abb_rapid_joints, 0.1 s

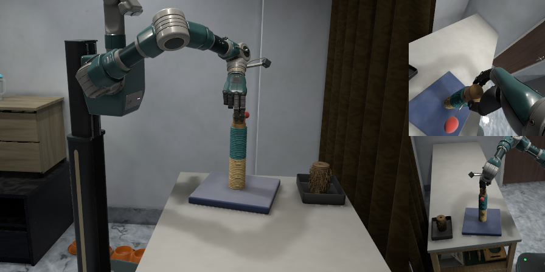R joints 121 11 -116 90 101 -104 147, 529 -38 283, 0 0 -100, 19 -98 0, 40, tips 17 21 124, 25 76 126, 6 76 126, -10 41 57, -22 41 51. Torso joints 658. Base. Camera 816 -1364 574, -28 92 -26, 95 30 1
MoveAbsJ [121.0,11.5,-116.4,90.4,101.2,-103.9,146.5], vmax, fine, tool0;
g_MoveTo 39.9;
Set_thumb [16.5,20.8,124.3];
Set_index [24.8,75.6,125.9];
Set_middle [6.1,75.8,126.0];
Set_ring [-10.1,41.5,56.5];
Set_little [-21.6,41.1,51.1];
Set_torso [657.7];
Set_base [0.0,0.0,0.0];

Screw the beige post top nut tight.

MoveAbsJ [122.8,18.2,-114.9,102.1,88.9,-94.3,127.7], vmax, fine, tool0;
g_MoveTo 44.0;
Set_thumb [16.5,17.2,124.3];
Set_index [24.9,76.9,125.9];
Set_middle [6.7,77.8,126.0];
Set_ring [-10.2,41.4,56.3];
Set_little [-21.2,41.2,51.1];
